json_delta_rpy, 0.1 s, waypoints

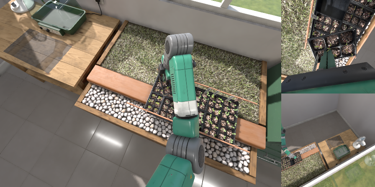R 562 11 204, 0 0 -100, -86 -51 0, 2. Base. Camera 252 21 725, 34 13 -93, 37 -93 0

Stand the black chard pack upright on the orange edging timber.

{"arm": {"position": {"x": -17.8, "y": 62.6, "z": -5.6}, "rotation": {"roll": -0.1, "pitch": 0.0, "yaw": 13.5}, "grip": 0.00}, "base": {"forward": 0.0, "left": -0.5, "turn_left": 0.0}}
